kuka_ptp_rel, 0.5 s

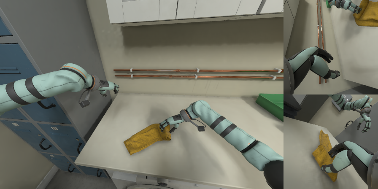R joints 67 32 -46 72 137 -86 -44, 518 -7 24, -9 31 -94, -27 91 33, 38, tips 13 14 105, 17 64 105, 4 64 105. L joints 73 94 -44 123 90 -67 18, 524 297 225, 47 34 -81, -67 74 -8, 39, tips 12 -13 105, 18 -65 105, 3 -65 106. Torso joints 214. Base. Head 15 24. Camera 168 24 480, 81 23 -54, 25 -97 -4

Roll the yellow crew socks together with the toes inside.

R: PTP_REL {A1 3.84, A2 1.18, A3 -3.82, A4 2.47, A5 -4.42, A6 -0.73, A7 6.08}
R: GRIP(44.4)
R: SET_thumb({thumb_x -1.0, thumb_y -1.1, thumb_z 0.0})
R: SET_index({index_x 0.1, index_y 4.7, index_z 0.0})
R: SET_middle({middle_x -0.1, middle_y 4.7, middle_z 0.0})
L: PTP_REL {A1 0.02, A2 -0.04, A3 -0.01, A4 0.01, A5 -0.02, A6 -0.05, A7 0.04}
L: GRIP(39.1)
